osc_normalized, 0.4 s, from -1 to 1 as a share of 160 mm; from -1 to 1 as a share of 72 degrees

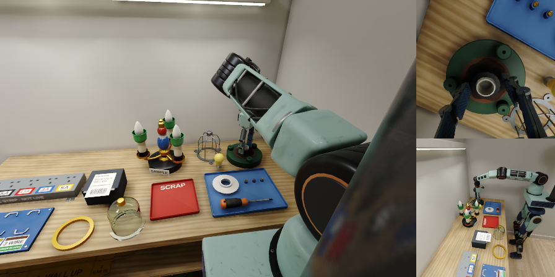R 673 -115 66, 0 0 -100, -69 72 0, 66. Base. Camera -87 187 580, 85 -13 -51, -14 -99 2

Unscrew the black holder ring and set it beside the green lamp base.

[0.000, 0.005, -0.004, 0.001, 0.000, -0.361, 0.30, 0.000, 0.000, 0.000]
